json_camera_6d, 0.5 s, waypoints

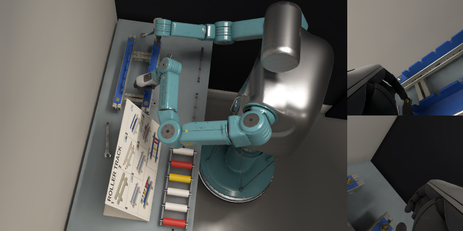R -74 -378 1760, -4 42 91, -4 -91 41, 12, tips 17 27 107, 17 66 108, 6 43 74. L -125 -116 1649, -4 42 91, 100 -6 7, 1, tips 18 -35 106, 19 -58 108, 6 -44 63. Base. Camera 2365, 4 -42 -91
{"right": {"position": [-0.074, -0.378, 1.760], "rotation": [-0.998, 0.021, -0.058, -0.044, -0.909, 0.414], "gripper": 0.012, "thumb": [0.017, 0.027, 0.107], "index": [0.017, 0.066, 0.108], "middle": [0.006, 0.043, 0.074]}, "left": {"position": [-0.125, -0.116, 1.649], "rotation": [-0.085, -0.907, 0.412, 0.996, -0.062, 0.068], "gripper": 0.001, "thumb": [0.018, -0.035, 0.106], "index": [0.019, -0.058, 0.108], "middle": [0.006, -0.044, 0.063]}, "base": [0.000, 0.000, 0.000]}

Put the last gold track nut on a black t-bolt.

{"right": {"position": [-0.074, -0.378, 1.760], "rotation": [-0.998, 0.021, -0.058, -0.044, -0.909, 0.414], "gripper": 0.012, "thumb": [0.017, 0.027, 0.107], "index": [0.017, 0.066, 0.108], "middle": [0.006, 0.044, 0.074]}, "left": {"position": [-0.232, -0.081, 1.646], "rotation": [-0.363, -0.852, 0.376, 0.931, -0.313, 0.188], "gripper": 0.000, "thumb": [0.018, -0.040, 0.104], "index": [0.019, -0.052, 0.105], "middle": [0.006, -0.044, 0.063]}, "base": [0.000, 0.000, 0.000]}
